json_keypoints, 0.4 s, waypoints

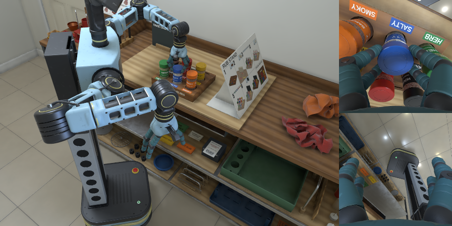R 242 -422 253, 0 0 -100, -95 -31 0, 112, tips 19 -66 131, 19 66 131, -19 66 131, -19 -66 131. L 421 196 148, -1 0 -100, -91 42 1, 39, tips 19 28 130, 19 -28 130, -19 -28 130, -19 28 130. Base. Camera 138 -1035 966, 14 73 -67, 98 -18 2
{"right": {"points": [241.8, -421.9, 372.8, 304.4, -401.0, 252.9, 179.4, -442.3, 252.7], "thumb": [18.6, -65.9, 131.1], "index": [18.6, 65.9, 131.1], "middle": [-18.6, 65.8, 131.2], "ring": [-18.6, -65.8, 131.2]}, "left": {"points": [422.2, 195.5, 268.2, 394.5, 208.2, 148.4, 448.5, 183.2, 148.0], "thumb": [18.9, 27.8, 130.1], "index": [18.6, -27.8, 130.2], "middle": [-18.6, -28.4, 130.4], "ring": [-18.6, 28.1, 130.3]}, "base": [0.0, 0.0, 0.000]}

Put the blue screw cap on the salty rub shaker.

{"right": {"points": [242.0, -421.9, 372.8, 304.7, -401.1, 252.9, 179.6, -442.4, 252.7], "thumb": [18.6, -65.8, 131.2], "index": [18.6, 65.7, 131.2], "middle": [-18.6, 65.7, 131.2], "ring": [-18.6, -65.7, 131.2]}, "left": {"points": [423.5, 195.9, 268.5, 390.3, 210.1, 149.0, 452.8, 181.7, 148.0], "thumb": [18.9, 32.3, 130.1], "index": [18.6, -32.4, 130.3], "middle": [-18.6, -32.9, 130.4], "ring": [-18.6, 32.6, 130.3]}, "base": [-0.4, -0.4, 0.000]}
